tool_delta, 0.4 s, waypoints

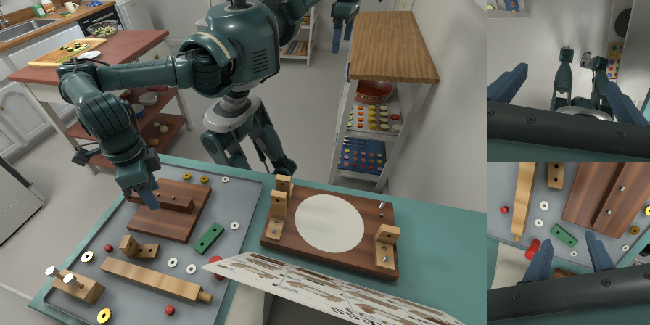R -240 411 331, 2 100 0, -30 1 96, 47. L 296 327 862, 0 100 0, -55 0 -83, 110. Base. Camera 613, -7 70 71, 100 10 0

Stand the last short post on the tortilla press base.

R589504507500501532503 L500500500 B500500500
